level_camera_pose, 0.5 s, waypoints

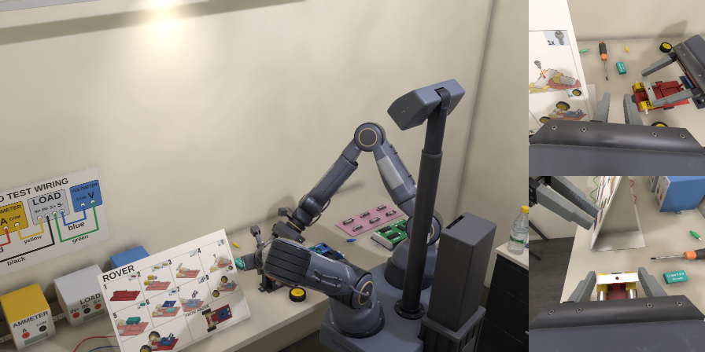R 7 1109 1493, -63 64 -44, -58 0 82, 73. L -51 1062 1404, -27 64 72, 94 -1 35, 23. Base. Camera 1232, -1 47 88, 100 1 0
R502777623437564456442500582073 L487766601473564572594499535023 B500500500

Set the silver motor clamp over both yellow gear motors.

R502779622437564456442500582063
